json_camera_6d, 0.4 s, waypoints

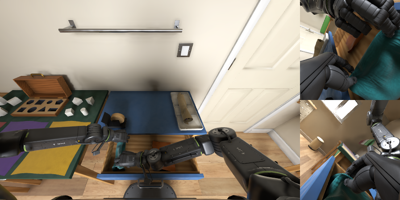R -154 324 510, -56 51 65, -83 -39 -41, 0, tips 11 33 103, 18 46 104, 5 46 104, -8 36 47, -19 36 43. L -155 238 598, 0 44 90, -100 1 -1, 0, tips 15 -36 103, 21 -49 105, 3 -45 105, -8 -36 47, -19 -35 43. Base. Head 0 46. Camera 1384, 0 -69 -72
{"right": {"position": [-0.154, 0.324, 0.510], "rotation": [-0.046, 0.769, -0.638, -0.829, -0.386, -0.405], "gripper": 0.000, "thumb": [0.011, 0.033, 0.103], "index": [0.018, 0.046, 0.104], "middle": [0.005, 0.046, 0.104], "ring": [-0.008, 0.036, 0.047], "little": [-0.019, 0.036, 0.043]}, "left": {"position": [-0.155, 0.238, 0.598], "rotation": [0.008, 0.898, -0.441, -1.000, 0.006, -0.006], "gripper": 0.000, "thumb": [0.015, -0.036, 0.103], "index": [0.021, -0.049, 0.105], "middle": [0.003, -0.045, 0.105], "ring": [-0.008, -0.036, 0.047], "little": [-0.019, -0.035, 0.043]}, "base": [0.000, 0.000, 0.000], "head": [-0.001, 0.803]}

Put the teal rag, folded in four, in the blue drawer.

{"right": {"position": [-0.095, 0.353, 0.540], "rotation": [-0.032, 0.772, -0.635, -0.925, -0.263, -0.274], "gripper": 0.000, "thumb": [0.015, 0.054, 0.093], "index": [0.017, 0.035, 0.099], "middle": [0.004, 0.036, 0.098], "ring": [-0.008, 0.035, 0.048], "little": [-0.018, 0.035, 0.044]}, "left": {"position": [-0.094, 0.266, 0.628], "rotation": [0.010, 0.899, -0.439, -1.000, 0.008, -0.005], "gripper": 0.000, "thumb": [0.016, -0.055, 0.093], "index": [0.018, -0.037, 0.100], "middle": [0.004, -0.034, 0.098], "ring": [-0.009, -0.036, 0.048], "little": [-0.018, -0.035, 0.043]}, "base": [0.000, 0.000, 0.000], "head": [-0.001, 0.803]}
